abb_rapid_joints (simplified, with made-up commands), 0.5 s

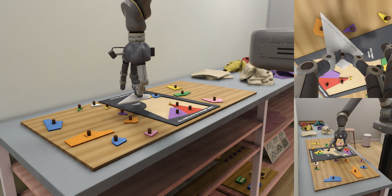R joints -35 43 -21 105 13 40 5, 580 163 102, 4 -1 -100, 96 -26 4, 6, tips 0 -17 175, 30 95 177, 0 12 178, -30 95 176. Torso joints 808. Base. Camera -153 670 315, 77 -58 -26, -60 -80 -3
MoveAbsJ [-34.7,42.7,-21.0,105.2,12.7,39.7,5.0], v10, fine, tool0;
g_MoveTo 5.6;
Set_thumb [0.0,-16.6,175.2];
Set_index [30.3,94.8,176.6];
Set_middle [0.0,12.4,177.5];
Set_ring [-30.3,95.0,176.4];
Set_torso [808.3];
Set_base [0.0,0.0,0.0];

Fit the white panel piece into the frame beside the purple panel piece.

MoveAbsJ [-18.1,39.3,-7.9,112.0,4.6,31.4,-34.0], v150, fine, tool0;
g_MoveTo 0.0;
Set_thumb [0.0,-8.1,171.3];
Set_index [30.3,94.7,176.7];
Set_middle [0.0,-1.5,171.7];
Set_ring [-30.3,94.6,176.5];
